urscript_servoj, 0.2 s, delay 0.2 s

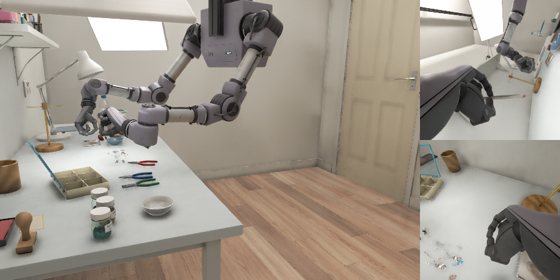R joints 26 20 77 43 -87 18, 555 -324 813, -30 53 -79, 92 -7 -40, 0, tips 15 40 108, 21 50 109, 5 44 68, -12 41 60, -27 38 55. L joints 27 -4 68 94 -68 -124, 620 -24 899, 63 -69 -36, 26 62 -74, 0, tips 15 -39 108, 21 -53 109, 5 -44 66, -12 -41 58, -27 -39 53. Torso joints 515. Base. Camera 976 1091 1108, -59 -77 -23, -79 61 0
servoj([0.4531, 0.3556, 1.3487, 0.7521, -1.5120, 0.3102]) # right
rq_move(255) # right
set_thumb([0.015, 0.040, 0.108]) # right
set_index([0.021, 0.050, 0.109]) # right
set_middle([0.005, 0.044, 0.068]) # right
set_ring([-0.012, 0.041, 0.060]) # right
set_little([-0.027, 0.038, 0.055]) # right
servoj([0.4656, -0.0705, 1.1943, 1.6461, -1.1805, -2.1555]) # left
rq_move(255) # left
set_thumb([0.015, -0.039, 0.108]) # left
set_index([0.021, -0.053, 0.109]) # left
set_middle([0.005, -0.044, 0.066]) # left
set_ring([-0.012, -0.041, 0.058]) # left
set_little([-0.027, -0.039, 0.053]) # left
set_torso([0.515])
set_base([0.000, 0.000, 0.0000])

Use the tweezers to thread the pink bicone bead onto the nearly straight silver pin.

servoj([0.4054, 0.4351, 1.3821, 0.8233, -1.4884, 0.3351]) # right
set_thumb([0.015, 0.041, 0.107]) # right
set_index([0.021, 0.049, 0.108]) # right
servoj([0.4658, -0.0713, 1.1938, 1.6460, -1.1795, -2.1565]) # left
set_thumb([0.016, -0.042, 0.106]) # left
set_index([0.021, -0.050, 0.108]) # left
set_ring([-0.011, -0.041, 0.059]) # left
set_base([0.002, 0.010, 0.0366])
